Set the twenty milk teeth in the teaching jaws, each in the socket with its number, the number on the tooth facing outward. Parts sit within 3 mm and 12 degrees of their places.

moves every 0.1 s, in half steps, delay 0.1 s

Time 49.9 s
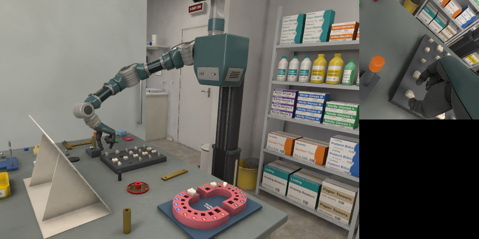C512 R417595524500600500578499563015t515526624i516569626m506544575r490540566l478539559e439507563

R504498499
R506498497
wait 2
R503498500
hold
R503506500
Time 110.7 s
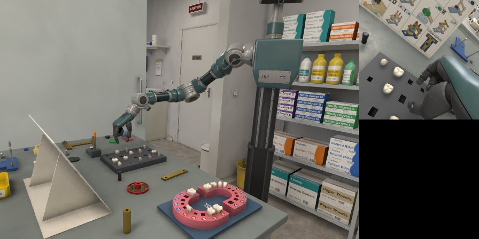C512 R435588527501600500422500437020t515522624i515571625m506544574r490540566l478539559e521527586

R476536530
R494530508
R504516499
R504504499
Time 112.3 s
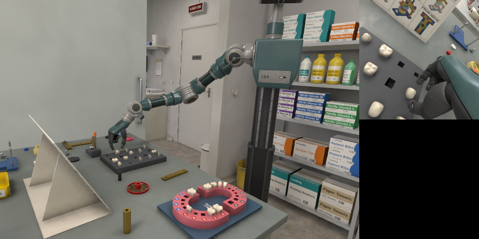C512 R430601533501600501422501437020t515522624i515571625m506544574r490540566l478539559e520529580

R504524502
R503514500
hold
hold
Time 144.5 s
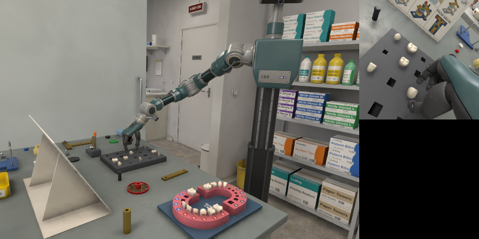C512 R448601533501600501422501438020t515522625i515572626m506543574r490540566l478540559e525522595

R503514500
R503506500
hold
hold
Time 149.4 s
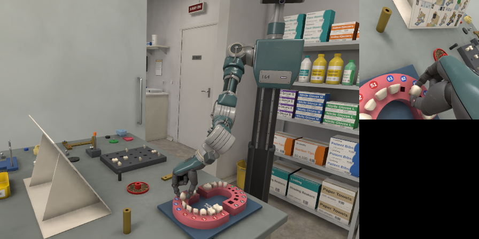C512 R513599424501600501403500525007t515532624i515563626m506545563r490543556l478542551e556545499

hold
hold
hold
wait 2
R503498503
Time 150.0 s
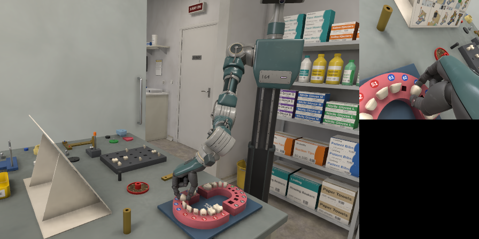C512 R513600424501600501403500525007t515532624i515563626m506545563r490543556l478542551e556545499

hold
hold
Rt500506498i501493498
R501496501t500502499i500498499
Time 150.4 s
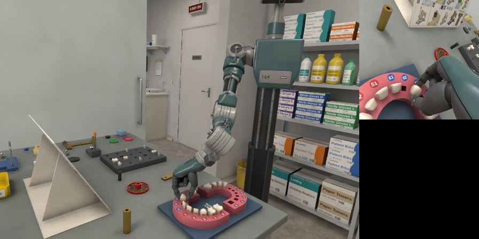C512 R513600424501600501403500525007t515532624i515563626m506545563r490543556l478542551e556545499

Rt500499500i500501500
R501496501t500499500
R503496503t500498500i500502500
R503492503t500498500i500502500
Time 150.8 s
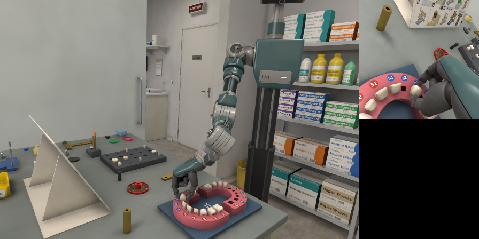C512 R513599424501600501403500525010t515530624i515565626m506545563r490543556l478542551e556545499

R503480503t500495500i500505500m500500502r500499501l500499501
R500462506500498500500t500496500i500504500m500500504r500499502
R484444526500492500500i500502500m500499504r500498506l501498505
R464436553499486501500m500499507r500499504l501499504
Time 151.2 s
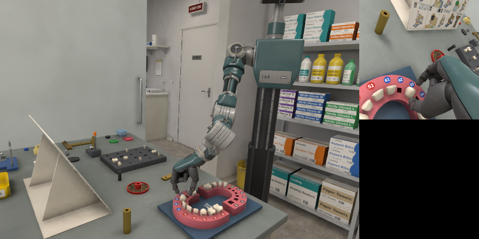C512 R510591427501600501402501521016t515526624i515569626m506544567r490541559l478540554e555546502

R444450586500476503500m500500504r500498507e451530590
R432472608500468503500m500501504r500499505l501499503e441530618
R426488619500464500500m500500502e439522634
R426494619500464500500m500500502r500500502l501499503e445510637
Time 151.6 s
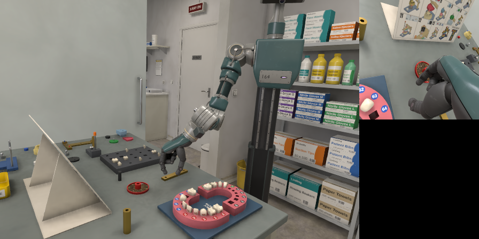C512 R496586449501600500400501499016t515526624i515569626m506544572r490540565l479539557e544552525

R428498620500464503500m500500502l500500502e449498641
R431502620500462503500m500500502e455484644
R434504620500462500500e459470646
R435504621500462500500e462456643
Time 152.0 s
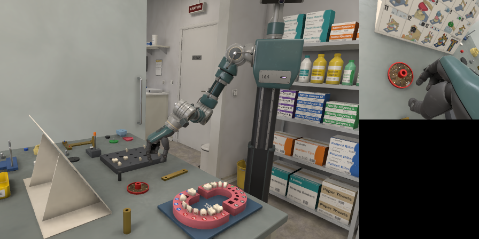C512 R481587474500600500404501473015t515526624i515569626m506544574r490540566l479539559e535550555

R437508623500462500500m500500501e467444640
R440510623499460501500e475432634
R445512623499460501500e481422625
R451516620499462501500
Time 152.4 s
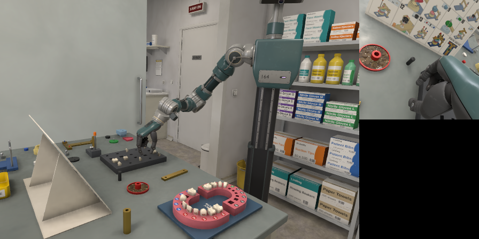C512 R469589497500600500414500450015t515526624i515569626m506544574r490540566l479539559e530536583

R460520601500472500500
R472522576500484500500
R486526541
R497528514500498500500
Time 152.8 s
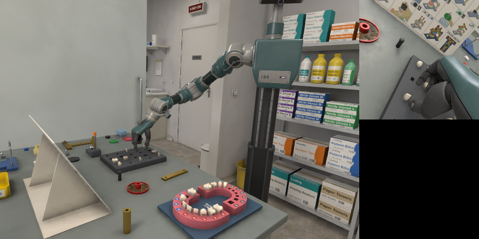C512 R462593514500600500422500438015t515526624i515569626m506544574r490540566l479539559e529526595

R503520500
hold
hold
hold
R503514497501500501500
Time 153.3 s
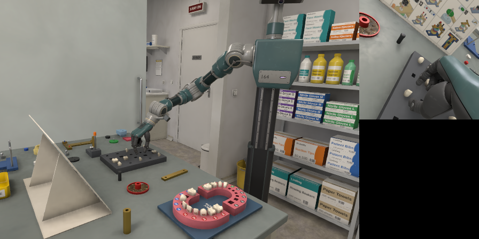C512 R463596514501600500422500438015t515526624i515569626m506544574r490540566l479539559e529527594

R503528494504500502500
R504534496504500502500
R501530499
R503524500
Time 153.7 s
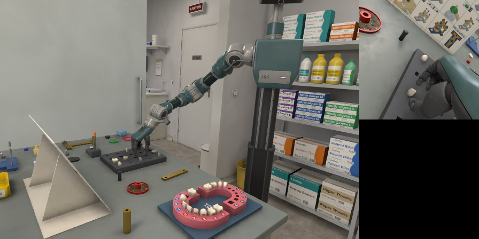C512 R463601514500600502422501438015t515526624i515569626m506544574r490540566l479539559e530530592

R501514499
R503506500
hold
hold
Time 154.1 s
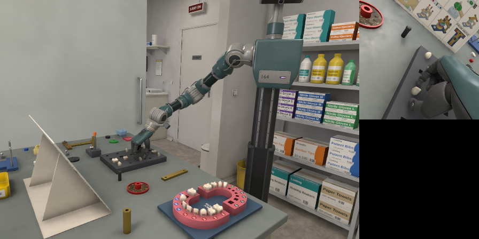C512 R463604514500600502422501437015t515526624i515568626m506544574r490540566l479539559e530531591

hold
Rt500504500i500494500
R503502500
Rt500504500
R503502500t500504500i501493499
Ri501493499
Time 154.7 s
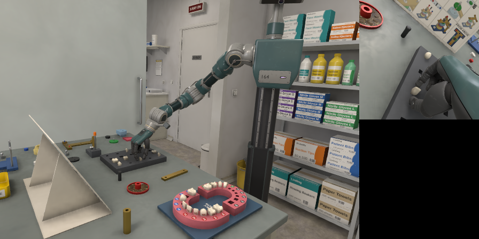C512 R463604514499600501422500438009t515529624i515564626m506544574r490540566l479539559e530531591

Rt500503500
Rt500504500i500495500
Ri500500501
Rt500504500i500501500
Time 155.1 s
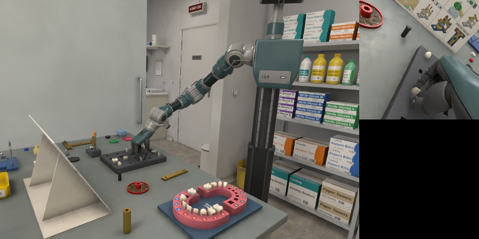C512 R463604514500600502422501438003t515533624i516558626m506544574r490540566l479539559e530531591

Rt500502499i500497499
Rt501506498i501492497m500500498r500500498l500501499
Rt501507498i502490497m500500497r500500497l501500497
R503494500m500500497l501501497
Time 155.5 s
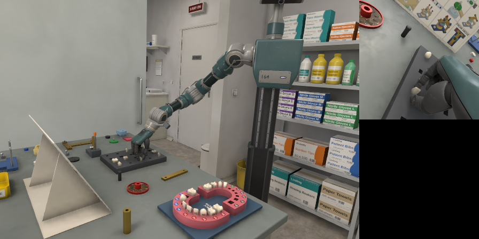C512 R463604514500600502422501438002t515534624i516558625m507544573r490540565l479539559e530531591

R504480499t500508498m500500497r500500497
R504456499m500500497r500500497l501500498
R504432499m500500497l500500498
R523432487501482501500t501508498m500500497r500500497l500500498
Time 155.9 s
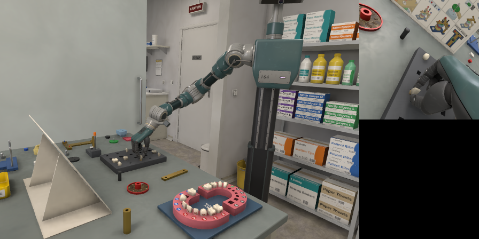C512 R463596514500600502422501438001t514534624i517557625m507544569r490540561l479539555e529528594

R559454464501452501500
R591476442500430500500t502508498m500500497r500501497l500501498
R610488427500422500500
R620494420500420500500
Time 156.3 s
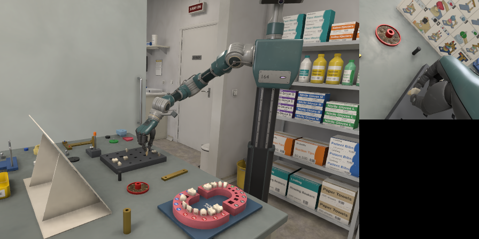C512 R478589503498600502454501411001t515534624i517557625m507544566r490541558l479540553e521516596

R621498419500420500500i500492498m500500497r499501498l500501498
R618498422499420499500
R613496424499420499500
R607494430500422500500t502508498m500501499r500502499e464510427
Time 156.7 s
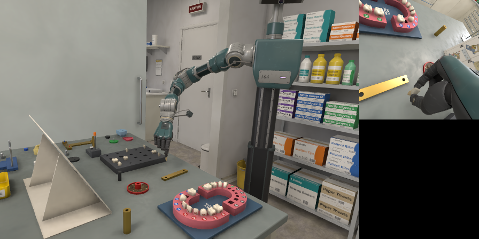C512 R499589489498600501503501400001t515534624i516557626m507544563r490541556l478541551e507507584

R604492430500422500500e491550429
R603492431499420499500e504572422
R595492432499420499500
R588494436499420499500
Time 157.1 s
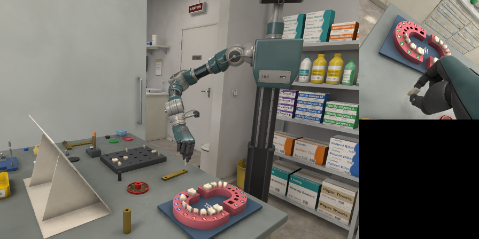C512 R520588474498600500556501417002t515534624i516557626m507545563r490543556l478541551e506519568

R583492439500420500500
R577492444500420500500
R571490447500422500500
R565490452500422500500
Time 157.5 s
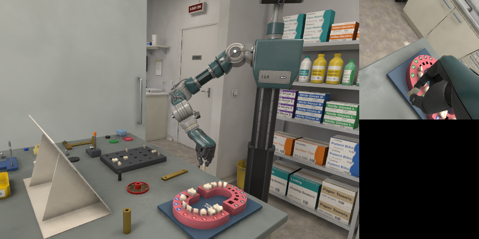C512 R536587461499600499592500461002t515534624i516557626m507545563r490543556l478541551e510530545

R559490455500422500500
R552490459500420500500
R546492462500420500500
R539492469501422501500
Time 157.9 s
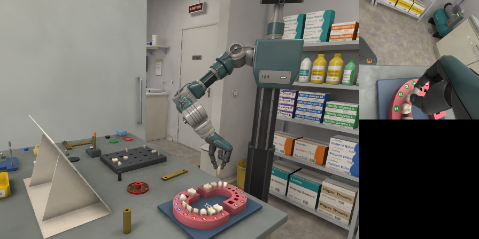C512 R548585451501600499598500518002t515534624i516557626m507545563r490543556l478541551e516532520

R531494474500422503500
R522496482499430501500e526476420
R514502489500442500500e513466438
R507512496500460500500e503468456
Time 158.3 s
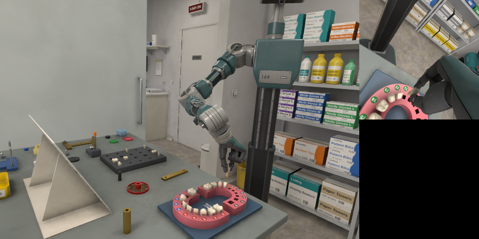C512 R553584446500600500576500565002t515534624i516557626m507545563r490543556l478541551e521527504

R503520500e501482475
R501520501500496500500e502494490
R504510502
hold
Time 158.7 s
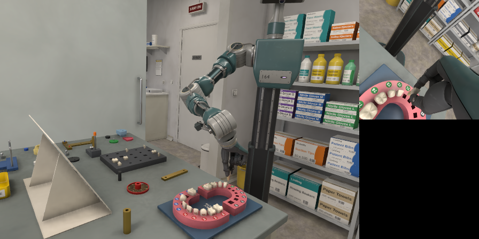C512 R553587446501600500567500574002t515534624i516557626m507545563r490543556l478541551e521524501

hold
hold
R508510500
R514522500
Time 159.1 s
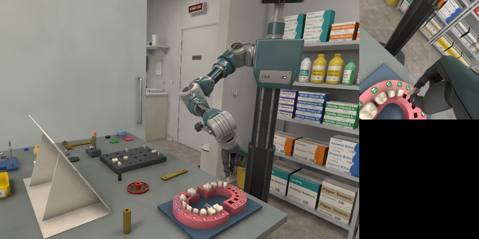C512 R554589446501600500567500574002t515534624i516557626m507545563r490543556l478541551e522525501

R514530500500500503500
R508532500
R504532502
R503530503
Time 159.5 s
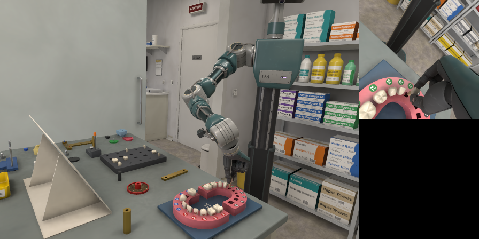C512 R555595445500600500567500574002t515534624i516557626m507545563r490543556l478541551e525527500

R501524501
R501520499
R503514500
R504508502
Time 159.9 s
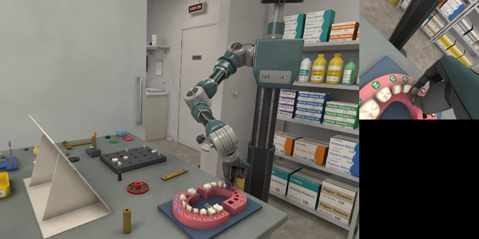C512 R555599445499600500567500574002t515534624i516557626m507545563r490543556l478541551e526528500

hold
R501500501
hold
hold
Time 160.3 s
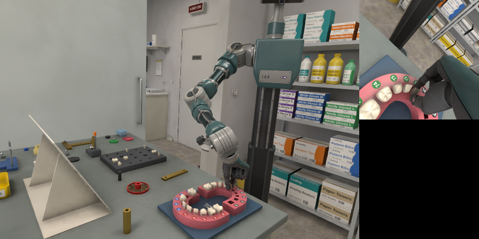C512 R555600445500600500567500574002t516534624i516557626m507545563r490543556l478541551e526528500

Rt500504499i501496499
R501498501t500499500i500499500
Ri500501500
R504498502t500498500i499502500
R504496502t500498500i499502500
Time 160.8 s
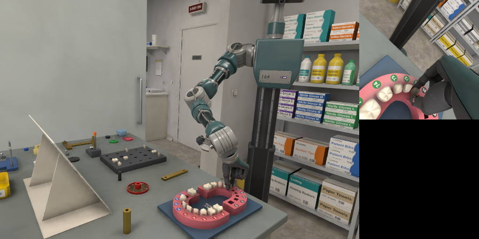C512 R555600445499600500567500574005t515532625i516558626m507545563r490543556l478541551e526528500

R504494502t500497500i499503500
R501480501t500492500i499509500m500498503r500498504l500500502
R501464501500504500500t500494500i499510500m500498505r500499504l500499503
R500454500500522500500m500499508r500498507l501498506
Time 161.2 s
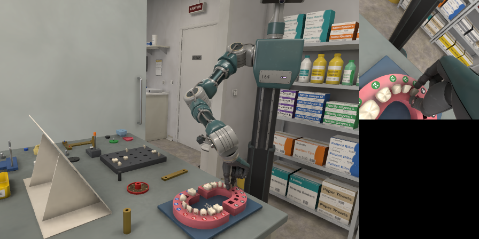C512 R555597445499600500567500574012t515527625i515564626m507544564r490542557l478541552e525527500

R499454501500542500500l500499503
R493468501500560500500i500501499m500500504r500500504
R489482502500572500500r500500502l500500502
R481494504500578497500m499500502r500500502e465506565
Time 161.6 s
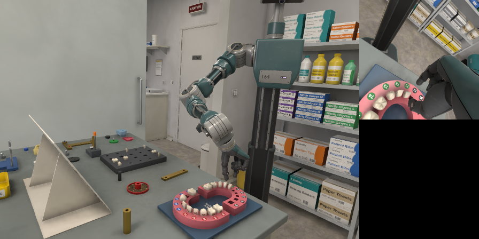C512 R554589445499600500588501548017t515524625i515569626m507543571r490541563l478540556e519528509

R476498506500578497500m499500502
R469500508500578500500m500500502r500500502l500500502
R466500510500578500500r500499501
R460502516500578500500i500499500m500501501
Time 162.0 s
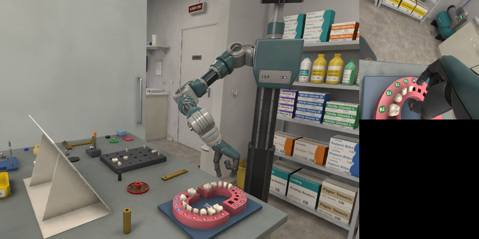C512 R548589446499600501600501494017t515524625i515570625m506543573r490541566l478540558e512529525

R454502518499578499500l501500501
R448502521499578499500
R443502524500578500500
R438504528500578500500
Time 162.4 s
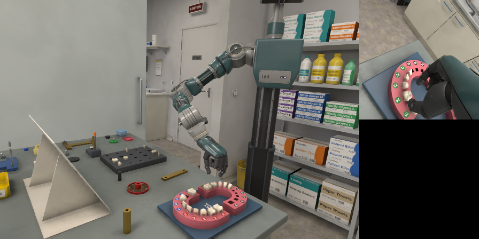C512 R538590450500600500581500441017t515524625i515569625m506544574r490540566l479540559e507526543

R434504529500578500500
R433502530499574499500
R431502532499570499500
R430502533501566499500
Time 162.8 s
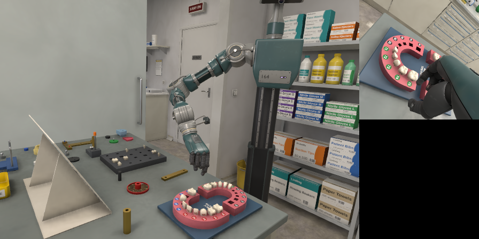C512 R521591457500600500533500406017t515524625i515569625m506544574r490540566l479540559e505521558

R425502535501566499500
R415502538500568500500
R405502545500570500500
R394500553500574500500
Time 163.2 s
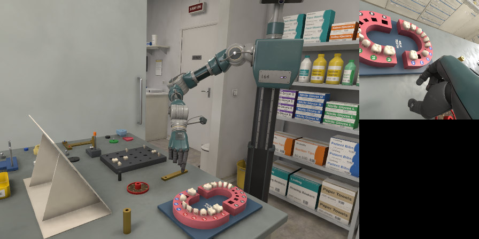C512 R503591465501600500485500401017t515524625i515569625m506544574r490540566l479540559e505518568

R384500557500574500500
R376500561500570500500
R375500563500566500500
R376502564503558500500e501492513
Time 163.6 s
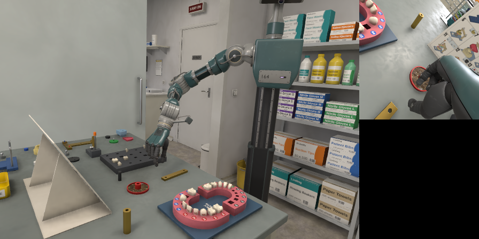C512 R478591478501600499439500421017t515524625i515569625m506544574r490540566l479540559e508517575

R376502564503548500500
R376500564501530501500
R383502563500514500500
R402504554
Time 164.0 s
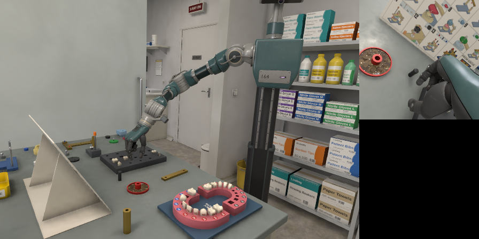C512 R452592491501600500422501437017t515524625i515569625m506544574r490540566l479540559e505512576

R425506540
R460514521
R488522508
R504516502
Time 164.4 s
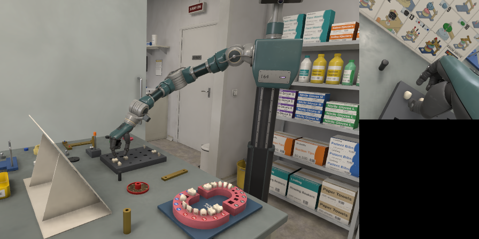C512 R441595497501600500422501437017t515524625i515569625m506544574r490540566l479540559e504512573

hold
hold
hold
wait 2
R506498500
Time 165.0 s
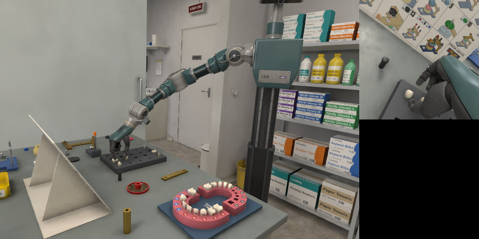C512 R441596497501600500422501437017t515524625i515569625m506544574r490540566l479540559e504512573

hold
hold
hold
R503510503
R503524503501502501500
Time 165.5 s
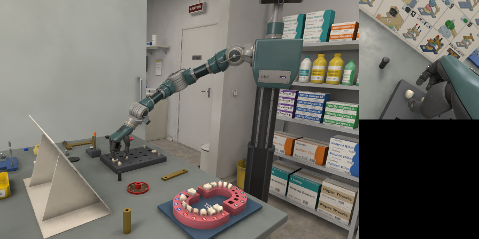C512 R441598497501600500422501437017t515524625i515569625m506544574r490540566l479540559e505513573

R503530503
R503528503500500503500
R501520501
R503512503
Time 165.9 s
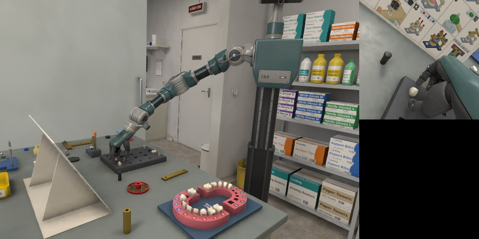C512 R441603497500600501422500437017t515524625i515569625m506544574r490540566l479540559e506517571

R503504503
hold
hold
R504496499
R506496497
